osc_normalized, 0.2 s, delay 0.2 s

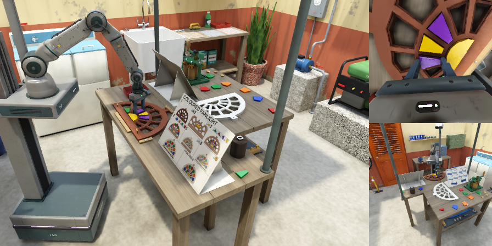R 548 138 37, 1 0 -100, -56 -83 -1, 53. Base. Camera 819 -1337 870, 0 85 -53, 100 1 3

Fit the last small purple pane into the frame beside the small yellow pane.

[0.001, 0.000, -0.007, 0.000, 0.000, 0.000, -0.24, 0.000, 0.000, 0.000]
